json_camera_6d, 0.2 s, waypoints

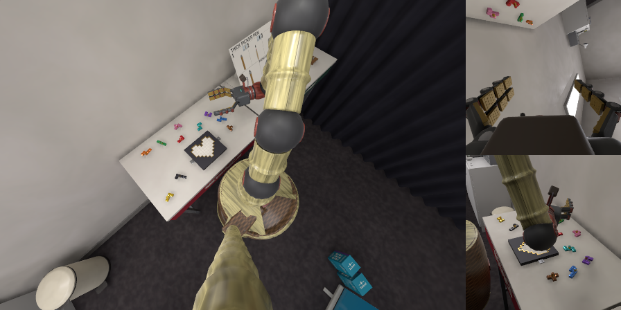R -102 -236 728, -95 30 -3, 26 76 -60, 132. Camera 889, 0 -37 -93
{"arm": {"position": [-0.102, -0.236, 0.728], "rotation": [0.152, 0.579, 0.801, 0.256, 0.760, -0.598], "gripper": 0.132}}

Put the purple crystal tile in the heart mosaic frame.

{"arm": {"position": [-0.108, -0.232, 0.729], "rotation": [0.253, 0.393, 0.884, 0.396, 0.792, -0.465], "gripper": 0.132}}
